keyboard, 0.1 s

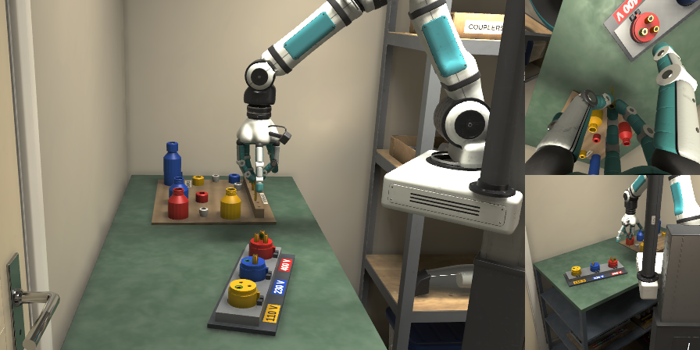R 1 396 1380, 0 100 1, -97 0 22, 4, tips 0 -10 146, 89 -29 145, 6 8 146, -6 9 147, -89 -29 145. Base. Camera 581, 1 27 96, 100 -4 0

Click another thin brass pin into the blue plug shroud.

> d1 s27 z29
